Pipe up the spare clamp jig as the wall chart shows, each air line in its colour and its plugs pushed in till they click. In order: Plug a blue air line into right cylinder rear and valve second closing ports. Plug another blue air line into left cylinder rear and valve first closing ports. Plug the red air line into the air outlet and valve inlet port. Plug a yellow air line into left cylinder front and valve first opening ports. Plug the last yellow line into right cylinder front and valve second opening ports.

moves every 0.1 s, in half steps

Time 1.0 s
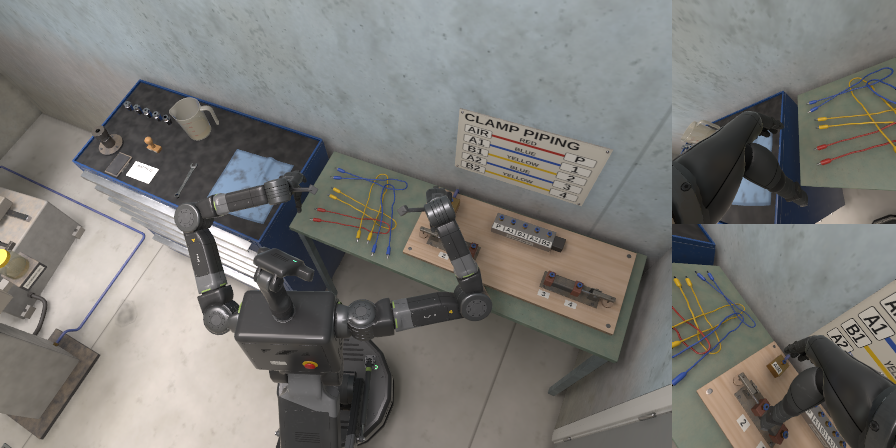C561 R516843437500600500507500600096t515488623i521606624m504606625r487607622l472604602e538851366 L408842464500600500493500400096t515512623i521394624m504394625r487393622l472396602e329813433

R498496498 L498498498
R498490496 L498490496e507506505
R497474494502500500500e498484500 L497472494502500500500e511512513
R497456494e498466498 L497456492e517508512
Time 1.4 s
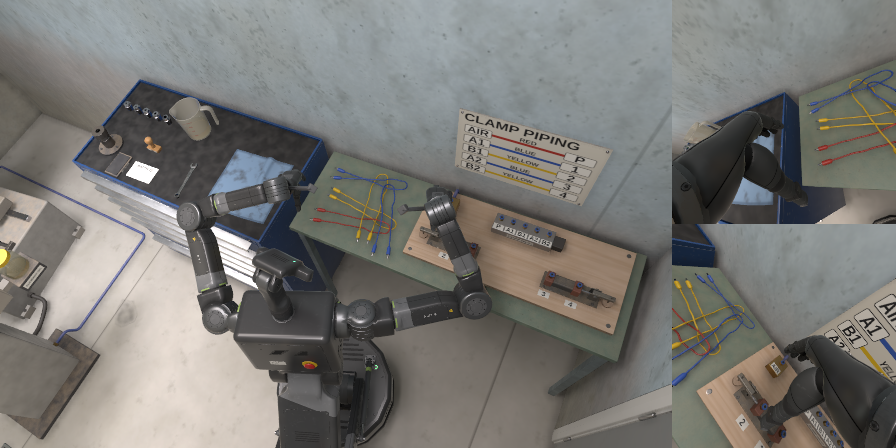C561 R516839437500600501507499600096t515488623i521606624m504606625r487607622l472604602e538850367 L408838463500600501493501400096t515512623i521394624m504394625r487393622l472396602e330814434

R495446494e495460507 L497446494e521504510
R498446496e493460513 L498450498e525502508
R498450502e494456505 L498450502e524498504
R498462502e497456494 L498464502e522502502
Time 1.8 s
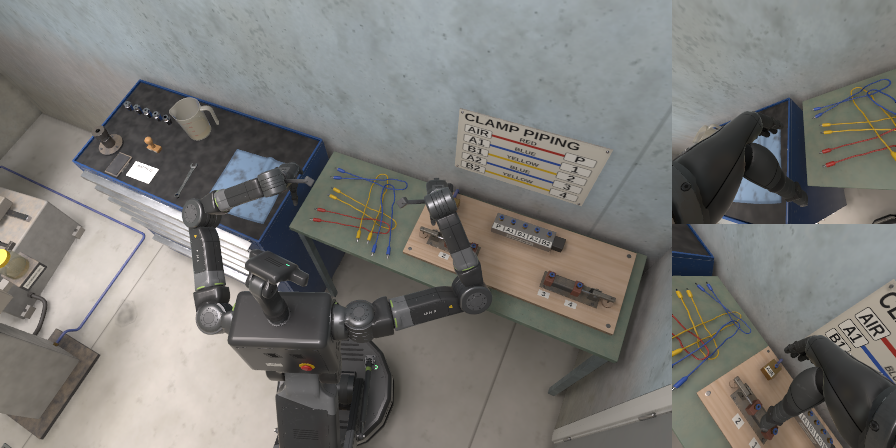C561 R516829437500600501507499600096t515488623i521606624m504606625r487607622l472604602e537841368 L408827463500600501493501400096t515512623i521394624m504394625r487393622l472396602e334814435

R496476502e499466488 L498480502e520512504
R498492502e501480488 L498496502498500500500e517522504
R498498500498500500500e501492492 Le510514503
R498500498
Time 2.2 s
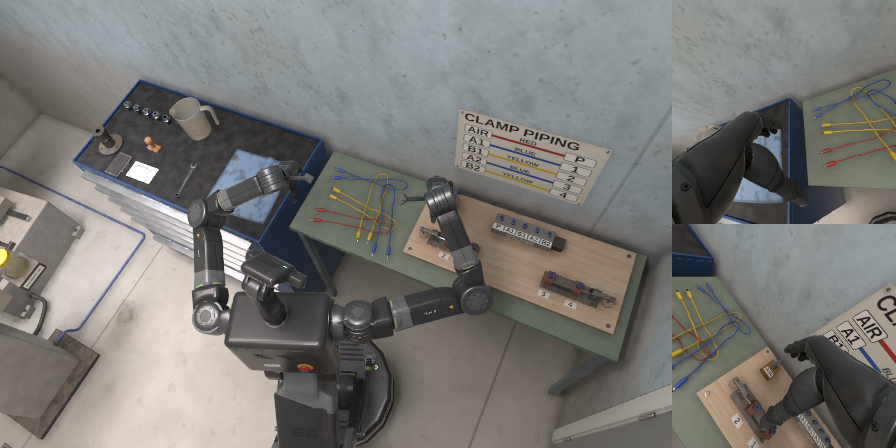C561 R516827437500600499507501600096t515488623i521606624m504606625r487607622l472604602e537836366 L408827464500600499493499400096t515512623i521394624m504394625r487393622l472396602e337817436

hold
hold
hold
Ri498500500m500487500r500495501
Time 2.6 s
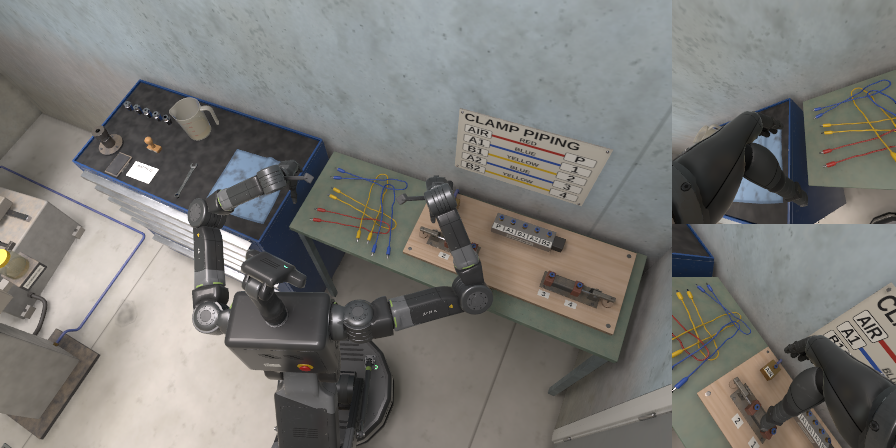C561 R516827437500600499507501600096t515488623i521606624m504606625r487607622l472604602e537836366 L408826464500600500493500400096t515512623i521394624m504394625r487393622l472396602e337817436

Ri496500500m500461491r500472499l501485506
Ri495500500m501443468r501440477l505454502
Rm502453453r502441452l507437478
Ri498500500m502476459r505465447l506452454
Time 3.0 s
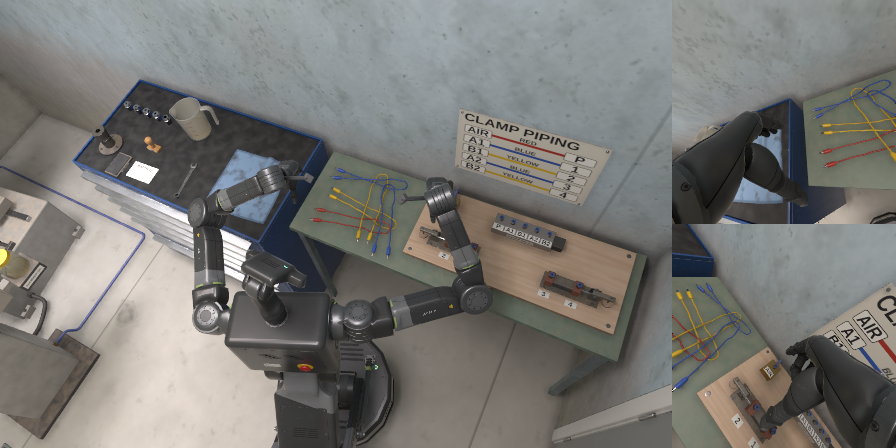C561 R516827437500600499507501600074t515488623i516605624m505549596r488548600l474558604e537836366 L408826464500600500493500400096t515512623i521394624m504394625r487393622l472396602e337817436

Rr503492467l504480457
Rr500499491
Rr500500498l501500496
Rr499500498l501501497
Li499500500m500513500r500505501
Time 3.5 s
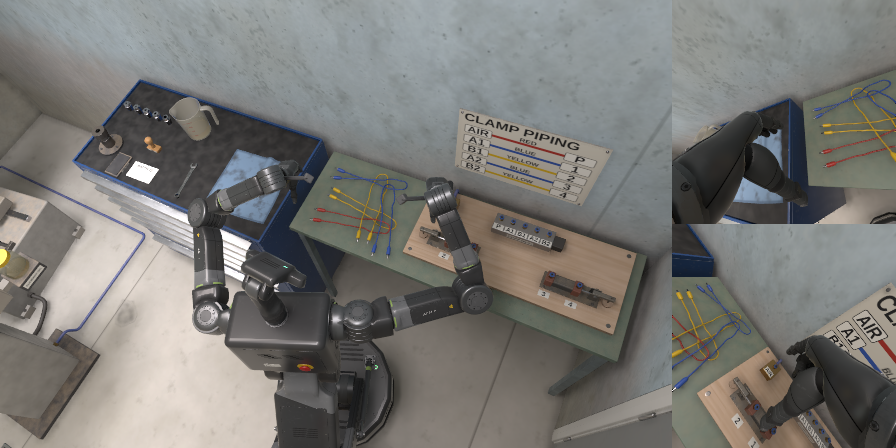C561 R516827437500600499507501600072t515488623i516605624m506543574r490540568l479538562e537836366 L408826464500600500493500400096t515512623i521394624m504394625r487393622l472396602e337817436

Rl500501498 Li497500500m500539491r500528499l501515506
Li495500500m501557468r501560478l505546502
Li495500500m502547453r502559452l507563478
Lm502524459r503535447l506548454
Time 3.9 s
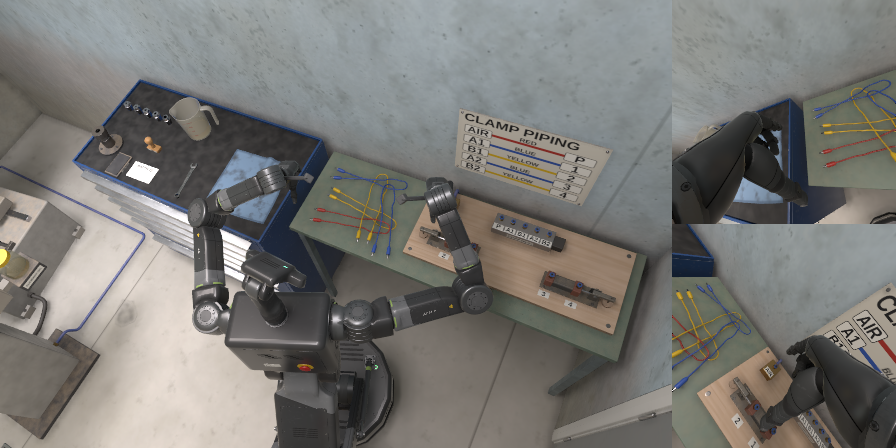C561 R516827437500600499507501600072t515488623i516605624m506543574r490540566l479539560e537836366 L408826464500600500493500400074t515512623i517395624m505451596r488451601l475441604e337817436

Lr502509466l503520458
Ll500500479
Lr500500497l500498494
Ll501499497
Ll501500497
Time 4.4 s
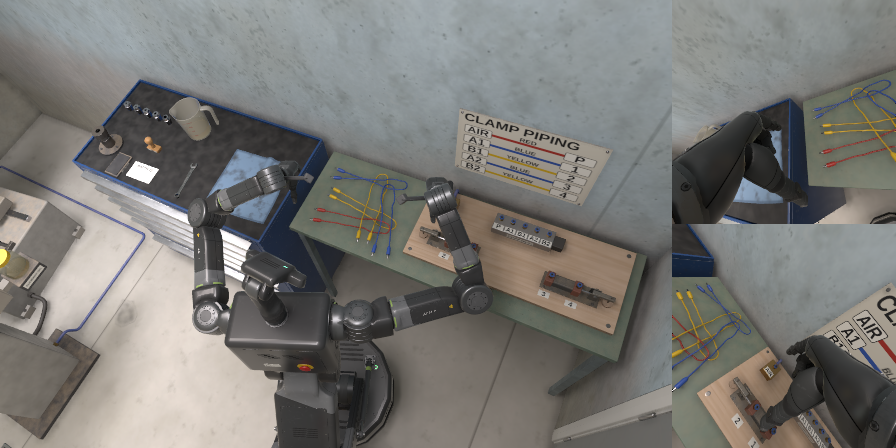C561 R516827437500600499507501600072t515488623i516605624m506543574r490540566l479539560e537836366 L408826464500600500493500400072t515512623i515395624m506457574r490460567l478460562e337817436

Ll501500499
Ll500501499
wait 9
L494498497502504500500t500495502i500510502
L487500495504508502500t500490501i500516500e478494496
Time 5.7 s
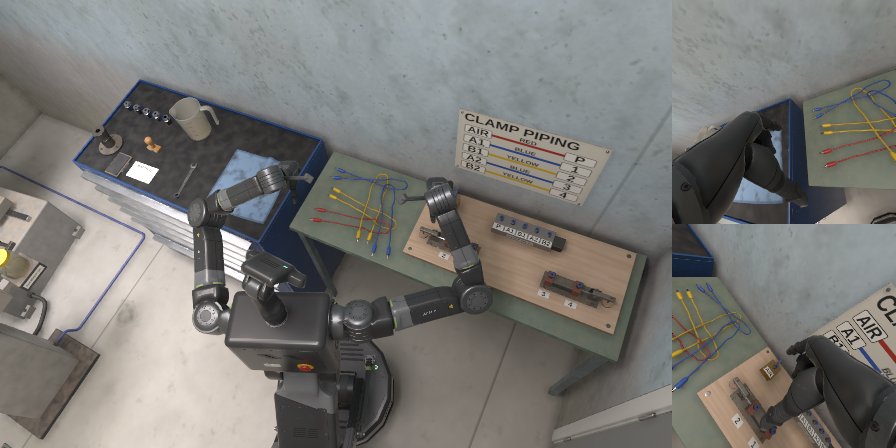C561 R516827437500600499507501600072t515488623i516605624m506543574r490540566l479539560e537836366 L408826464500600500492500400070t515512623i515397624m506457574r490460566l478461560e337817436

L479502494506516501500t500489501i500516497e461486492
L471502493508522503500t500489500i500512491e449486489
L465504491511528505500t500490496i501511484e440490486
L461506492511532505500t500489489i501511486e438504486
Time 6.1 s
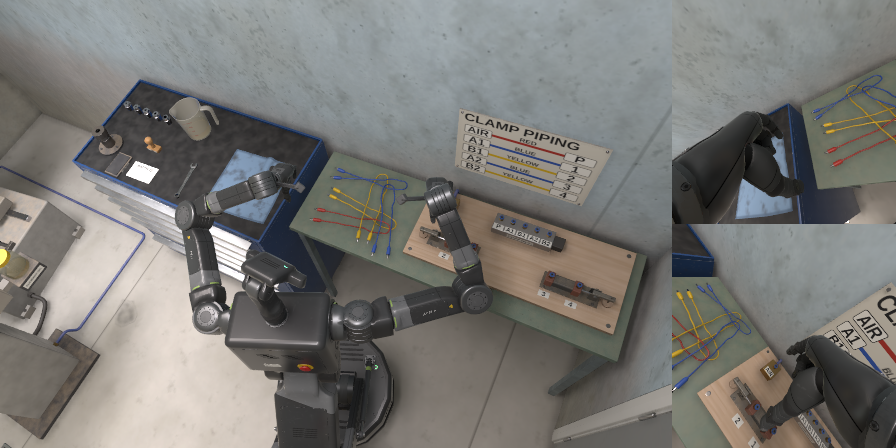C561 R516827437500600499507501600072t515488623i516605624m506543574r490540566l479539560e537836366 L403827463497600507476506403045t515497624i515418616m506457574r490460566l478461560e326815434

L461506490513534505500t500488483i501510491e438516486
L461508490513536505500t500491486i501510498
L459506490513536505500t501489492
L459506492511534505500t501489497
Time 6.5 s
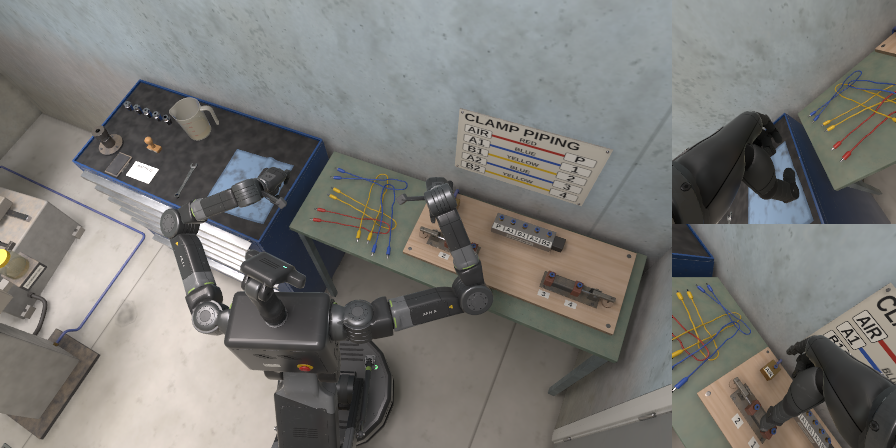C561 R516827437500600500507501600072t515488623i516605624m506543574r490540566l479539560e537836366 L395829461497599517452513413025t516483607i517430608m506457574r490460566l478461560e313819431

L459506492511534505500t501490499i500504500
L459508490513534505500t500499499i500503499e448538479
L459508490513534505500t500496498i502509496m500500498r500499498l501499498e448542477
L459508490511536505500t500502500i500501500m500499500r501500500l501500500
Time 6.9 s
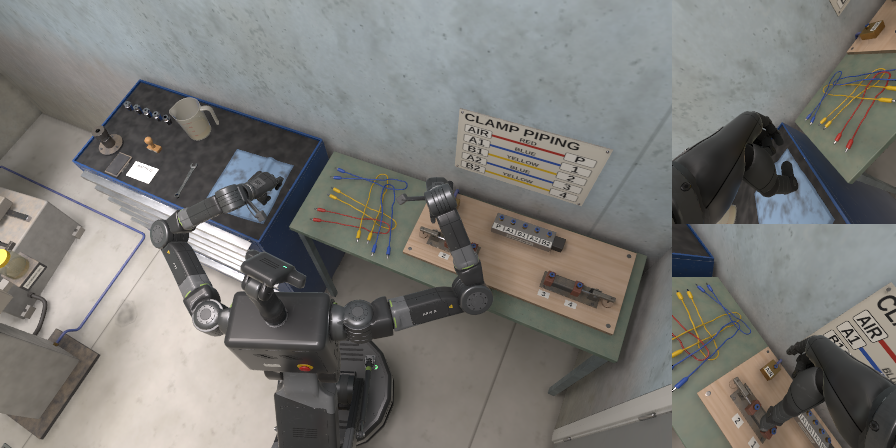C561 R516827437500600499507501600072t515488623i516605624m506543574r490540566l479539560e537836366 L386831460498596526431518430015t517476606i518435607m506457574r490460566l478461559e302827426

L459506492511536505500t501498500
L457506492513534505500i499499501r500500501
L457506490513534505500t501491498i501508497m500500498r500499498l500499498
L459508490513536505500t500498500i500499500m500501500r499500500l500499500
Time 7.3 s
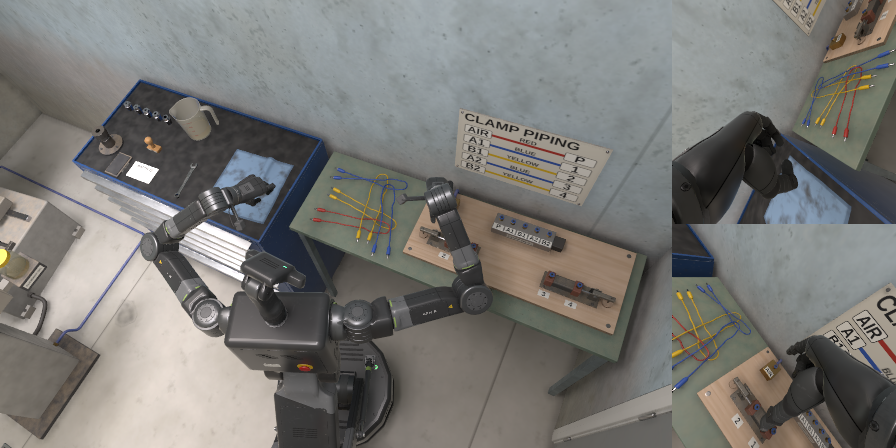C561 R516827437499600499507501600072t515488623i516605624m506543574r490540566l479539560e537836366 L378833459502594535415520452011t518472606i518437607m506456574r490460566l479461559e291833418

L457508492513536505500m500500501l500500501
L457508492513534505500r500500501
L457508492511534505500t500501501
L459508492511536505500
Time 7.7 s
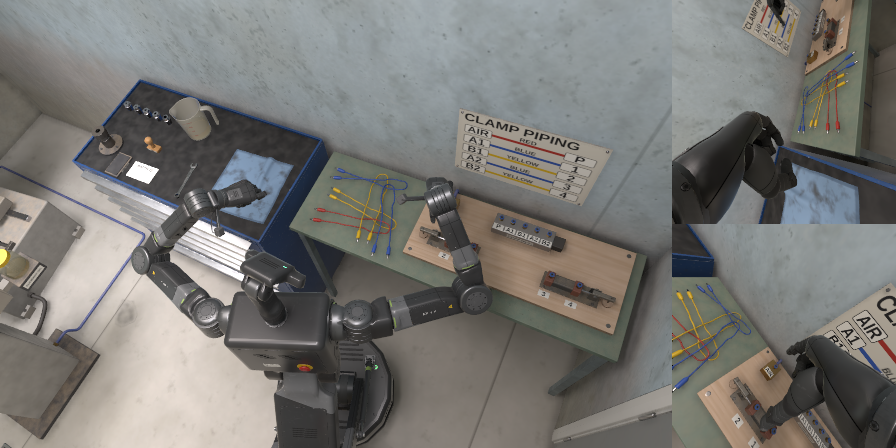C561 R516827437499600500507501600072t515488623i516605624m506543574r490540566l479539560e537836366 L370834457508590542405520477012t517472606i518434607m506456575r490460566l479461560e283838409

L457508494513536505500
L457508494513536505500
L457508494513536505500
L459508492513534507500
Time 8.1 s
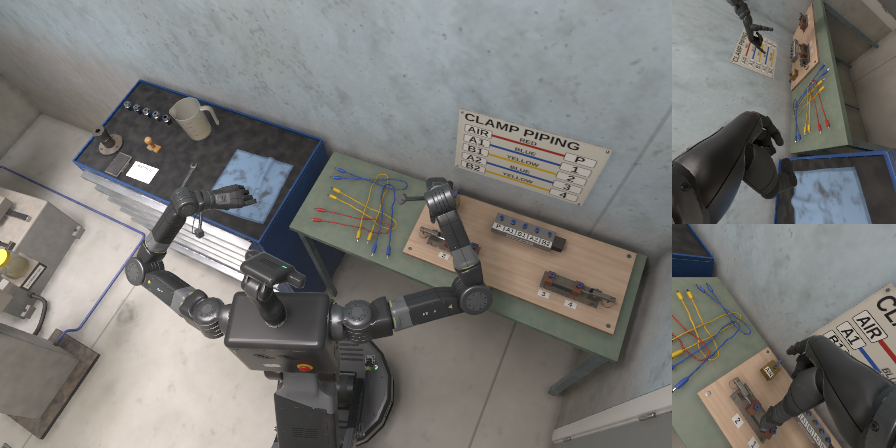C561 R516827437500600500507501600072t515488623i516605624m506543574r490540566l479539560e537836366 L362836456516587547402517502012t517472607i518434607m506456575r490460566l479461560e277841402

L459508492513534507500
L457508494513536505500
L457508494513536505500
L457508494513536507500
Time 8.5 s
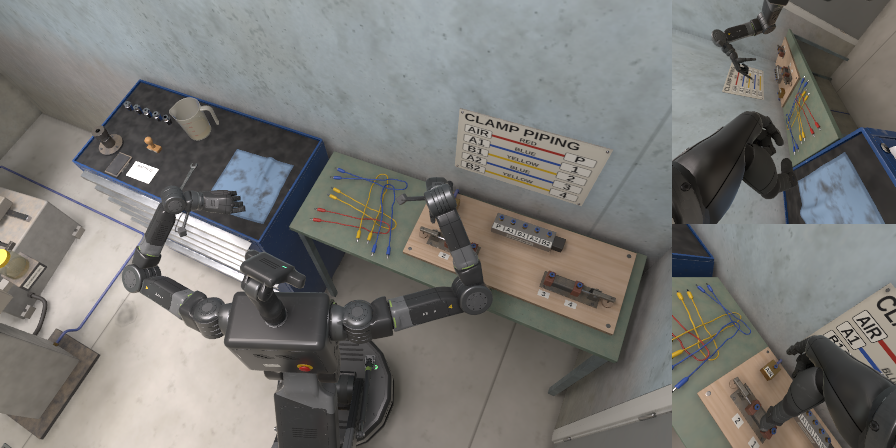C561 R516827437500600500507501600072t515488623i516605624m506543574r490540566l479539560e537836366 L353838455527583550406511532012t517472607i518434607m506456575r490460566l479461560e275844397

L459508494513534507500
L459508494511534507500
L463506496511532505500e498498496
L470506497508526503500
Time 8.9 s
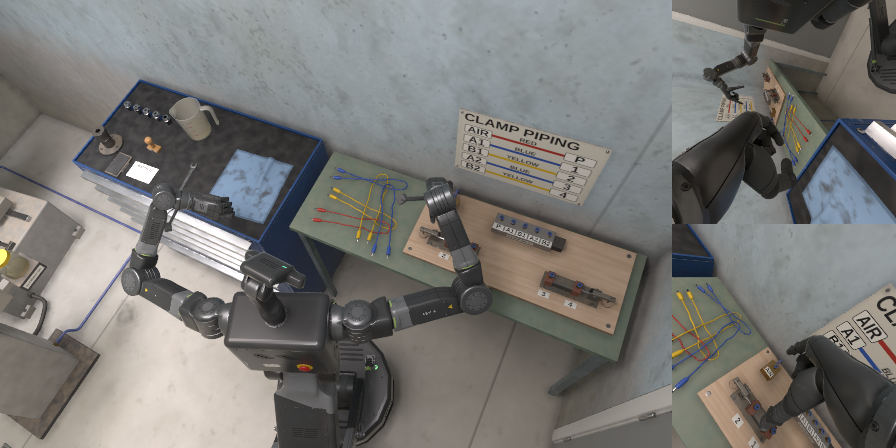C561 R516827437500600500507501600072t515488623i516605624m506543574r490540566l479539560e537836366 L345840454536579549417503555012t517472607i518434607m506456575r490460566l479461560e274844395

L478504498506518503500
L486502497504512504500
hold
hold
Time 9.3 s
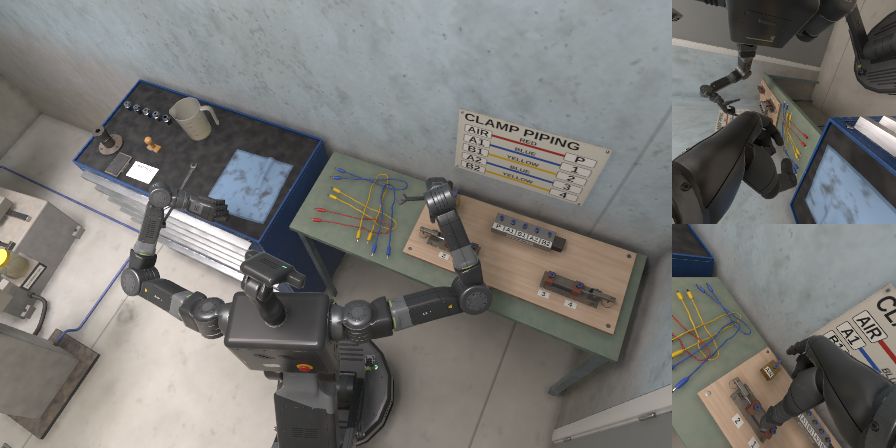C561 R516827437500600500507501600072t515488623i516605624m506543574r490540566l479539560e537836366 L341840453539578548422500563012t517472607i518434607m506456575r490460566l479461560e274844395

hold
hold
R498498500
R494498501502502504500
R490498503503504508500
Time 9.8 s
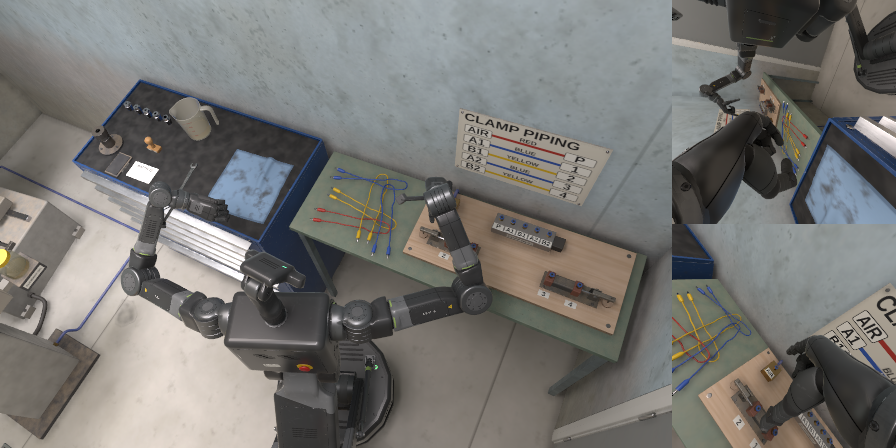C561 R515827437498600500508500600072t515488623i516605624m506543574r490540566l479539560e537836366 L342840453539579548422500563012t517472607i518434607m506456575r490460566l479461560e274844395

R486498503503504510500
R482498506503504512500
R478500506504506516500e501496492
R475500507502508520500e503496488
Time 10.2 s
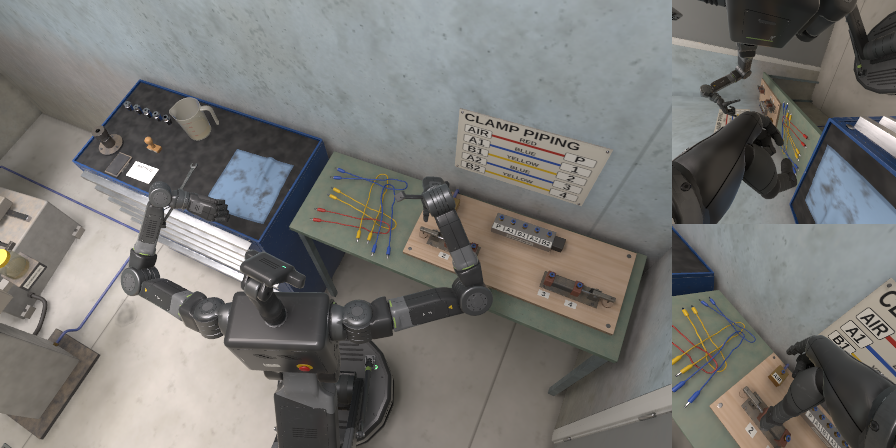C561 R511827439488599503512499599072t515488623i516605624m506543574r490540566l479539560e537836365 L342840453539579548422500563012t517472607i518434607m506456575r490460566l479461560e274844395

R471498507502510524500e503496488
R467496507503510528500
R463494508503512530500
R461494508501514534500
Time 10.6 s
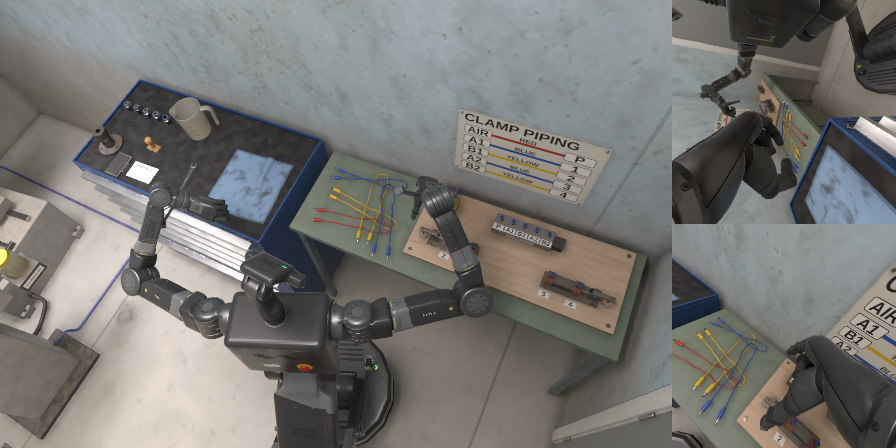C561 R503826441468595506520501598072t515488623i516605624m506543574r490540566l479539560e537836364 L342840453539579548422500563012t517472607i518434607m506456575r490460566l479461560e274844395

R457494508500514538500e503496486
R455492508498516542500e502492484
R454488506496518545500
R452488505493518549500
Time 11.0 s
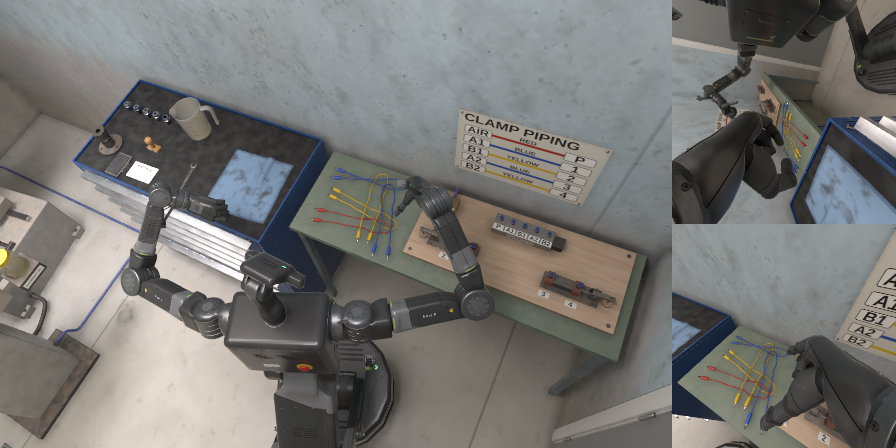C561 R492824443441580509531512594072t515488623i516605624m506543574r490540566l479539560e538836361 L342840453539579548422500563012t517472607i518434607m506456575r490460566l479461560e274844395

R448484505489520553500
R450480505487520555500e503496486
R452478505484522560500e502494482
R456476502478522564500e504496478
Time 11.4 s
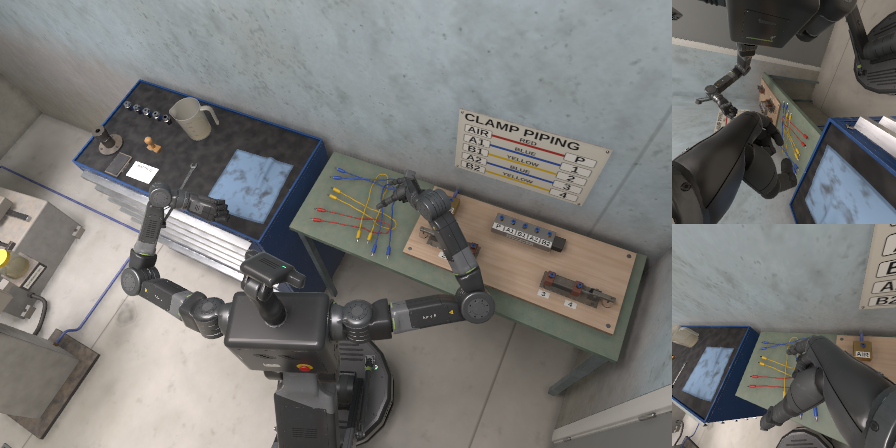C561 R480819444414550513535537586072t515488623i516605624m506543574r490540566l479539560e538835359 L342840453539579548422500563012t517472607i518434607m506456575r490460566l479461560e274844395

R458474502474522567500
R462470502471524569500
R466470503465524572500
R472470505461524574500
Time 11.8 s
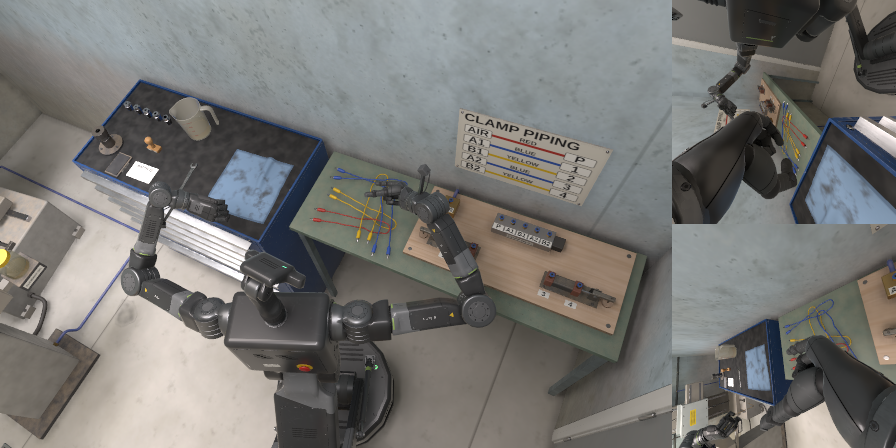C561 R473813445403511521523566571072t515488623i516605624m506543574r490540566l479539560e538835356 L342840453539579548422500563012t517472607i518434607m506456575r490460566l479461560e274844395

R479470508455524577500
R485472510452524581500
R491474511448524583500
R499478512444522582500
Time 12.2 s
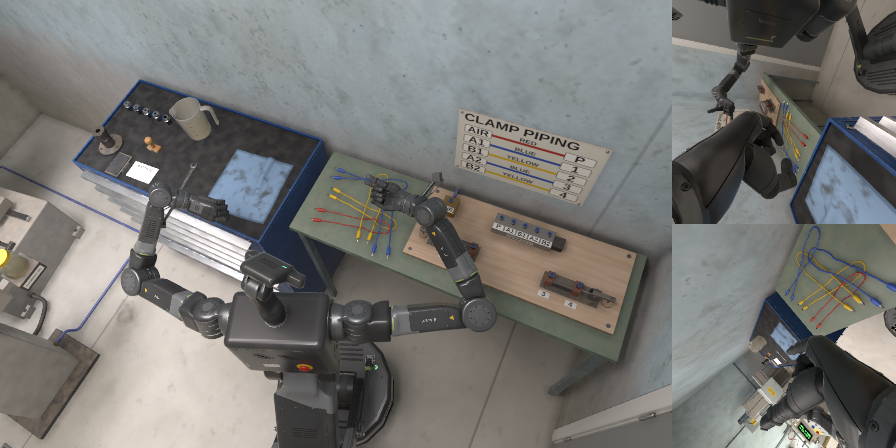C561 R470804448419464546480591536072t515488623i516605624m506543574r490540566l479539560e539834352 L342840453539579548422500563012t517472607i518434607m506456575r490460566l479461560e274844395

R505482514440520584500
R512488515436520589500
R518496516435520591500
R520502518433518591500
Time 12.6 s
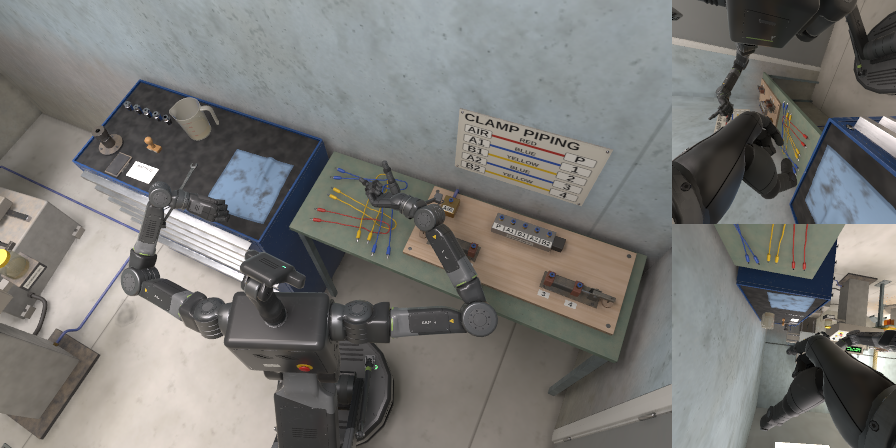C561 R474802453458453577428569503072t515488623i516605624m506543574r490540566l479539560e539833348 L342840453539579548422500563012t517472607i518434607m506456575r490460566l479461560e274844395

R524506518433516593500
R526514520431514597500
R530520519432514601500e500496484
R532526519432516605500e501498486
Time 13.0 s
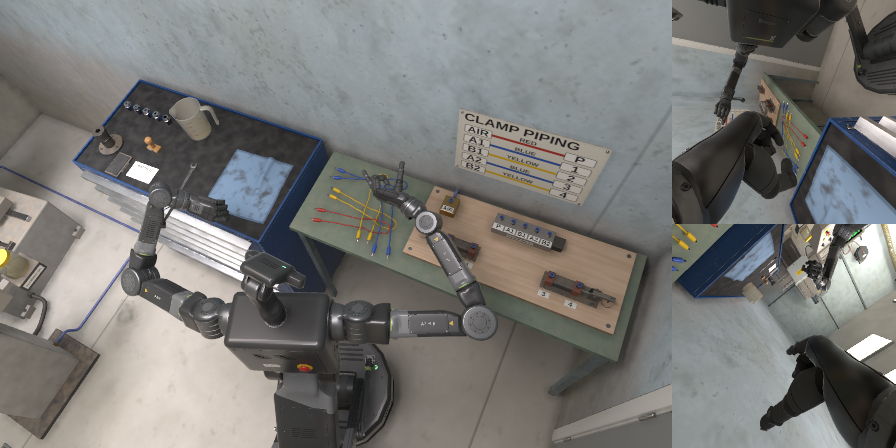C561 R482807458493483598400500493072t515488623i516605624m506543574r490540566l479539560e538831344 L342841453539579548422500563012t517472607i518434607m506456575r490460566l479461560e274845396

R536532521430516609500e501498488
R541540526429520619500
R547550532432526621500
R547560534440530608500
